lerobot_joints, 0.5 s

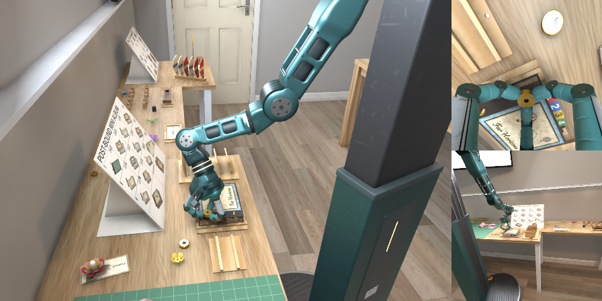R joints -63 20 51 29 -99 46, 189 323 27, 0 -1 -100, 97 25 0, 21, tips 0 -19 136, 16 9 136, -16 9 136. Torso joints 819. Base. Camera -493 643 709, 75 -42 -52, -48 -88 1
{"j1.pos": -62.6, "j2.pos": 19.7, "j3.pos": 51.4, "j4.pos": 28.7, "j5.pos": -99.3, "j6.pos": 45.7, "grip.pos": 14, "thumb_x.pos": 0.0, "thumb_y.pos": -19.1, "thumb_z.pos": 135.5, "index_x.pos": 15.6, "index_y.pos": 9.0, "index_z.pos": 135.7, "middle_x.pos": -16.1, "middle_y.pos": 9.3, "middle_z.pos": 135.7, "t1.pos": 818.8, "forward.pos": 0.0, "left.pos": 0.0, "turn_left.pos": 0.0}

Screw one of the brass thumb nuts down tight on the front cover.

{"j1.pos": -59.8, "j2.pos": 5.1, "j3.pos": 72.6, "j4.pos": 41.0, "j5.pos": -70.7, "j6.pos": 93.6, "grip.pos": 4, "thumb_x.pos": 0.0, "thumb_y.pos": -15.7, "thumb_z.pos": 133.5, "index_x.pos": 12.7, "index_y.pos": 6.1, "index_z.pos": 132.8, "middle_x.pos": -13.1, "middle_y.pos": 6.3, "middle_z.pos": 132.6, "t1.pos": 818.8, "forward.pos": 0.0, "left.pos": 0.0, "turn_left.pos": 0.0}
